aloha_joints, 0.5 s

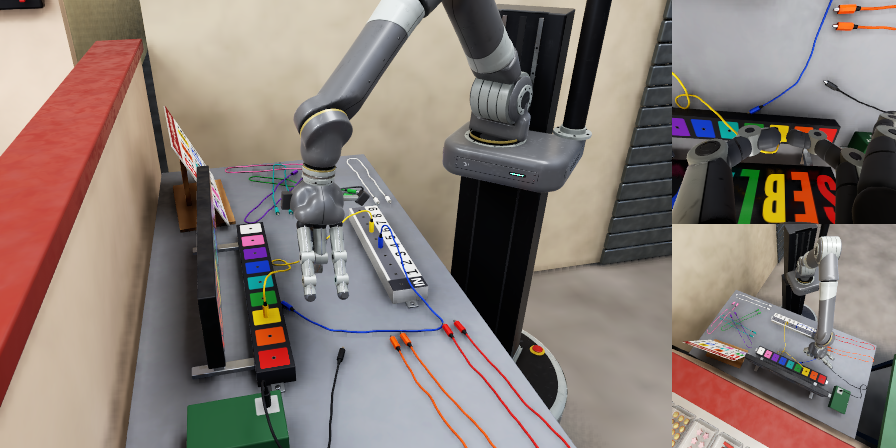R joints 12 34 -5 99 -11 47 -76, 632 -164 949, 10 -6 -99, 68 74 2, 6, tips 0 -16 158, 30 122 159, 0 13 160, -30 125 157. Torso joints 779. Base. Camera 1370 366 1535, -74 -47 -48, -53 85 -1
[0.201, 0.593, -0.082, 1.732, -0.193, 0.818, -1.321, 0.04, 0.000, -0.016, 0.158, 0.030, 0.122, 0.159, 0.000, 0.013, 0.160, -0.030, 0.125, 0.157, 0.779, 0.000, 0.000, 0.000]

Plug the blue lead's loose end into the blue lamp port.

[0.363, 0.687, 0.060, 1.741, -0.091, 0.603, -1.557, 0.04, 0.000, -0.016, 0.158, 0.030, 0.125, 0.156, 0.000, 0.013, 0.160, -0.030, 0.125, 0.157, 0.779, 0.000, 0.000, 0.000]
